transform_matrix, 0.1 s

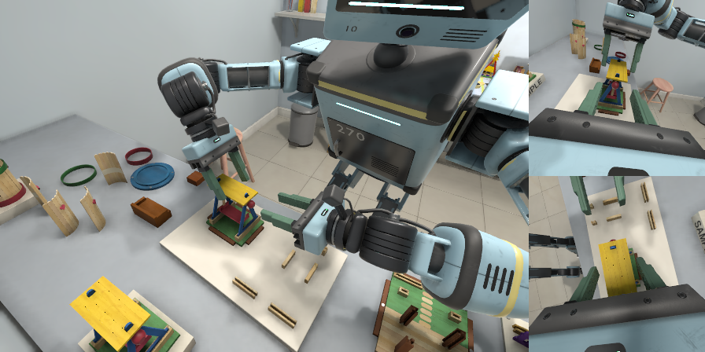R 524 -118 950, -7 51 -86, 99 13 0, 67. L 509 -2 956, 13 -96 -24, -99 -13 0, 50. Base. Camera 784 217 1326, -57 -52 -64, -69 72 2
right matrix: -0.110 0.992 -0.068 0.524 0.853 0.129 0.505 -0.118 0.510 -0.002 -0.860 0.950; gripper: 0.067
left matrix: 0.028 -0.991 0.129 0.509 -0.234 -0.132 -0.963 -0.002 0.972 -0.003 -0.236 0.956; gripper: 0.050
base: 0.000 0.000 0.000

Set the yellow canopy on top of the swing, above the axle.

right matrix: -0.110 0.992 -0.068 0.524 0.853 0.129 0.506 -0.119 0.510 -0.002 -0.860 0.954
left matrix: 0.028 -0.991 0.127 0.509 -0.234 -0.130 -0.964 -0.002 0.972 -0.002 -0.235 0.956
